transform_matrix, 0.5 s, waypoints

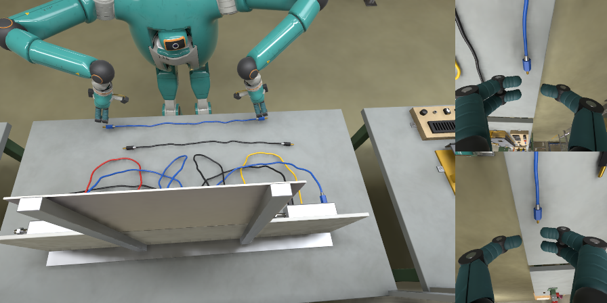R 412 -266 76, 1 -34 -94, 100 -1 1, 27, tips 0 -22 130, 12 21 131, -12 22 131. L 408 350 71, 0 34 -94, -100 1 0, 27, tips 0 22 130, 12 -22 131, -12 -22 131. Base. Camera 1010 143 931, -43 6 -90, 7 100 3
right matrix: 0.013 1.000 0.009 0.412 0.942 -0.009 -0.336 -0.266 -0.336 0.013 -0.942 0.076; gripper: 0.027; thumb: 0.000 -0.022 0.130; index: 0.012 0.021 0.131; middle: -0.012 0.022 0.131
left matrix: -0.009 -1.000 0.002 0.408 -0.940 0.009 0.340 0.350 -0.340 0.001 -0.941 0.071; gripper: 0.027; thumb: 0.000 0.022 0.130; index: 0.012 -0.022 0.131; middle: -0.012 -0.022 0.131
base: 0.000 0.000 0.000

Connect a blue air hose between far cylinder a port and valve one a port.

right matrix: 0.005 1.000 0.010 0.427 0.942 -0.001 -0.335 -0.263 -0.335 0.012 -0.942 0.053; middle: -0.012 0.022 0.130
left matrix: 0.007 -1.000 -0.004 0.416 -0.940 -0.008 0.340 0.351 -0.340 0.001 -0.940 0.057; thumb: 0.000 0.023 0.130; middle: -0.012 -0.022 0.130
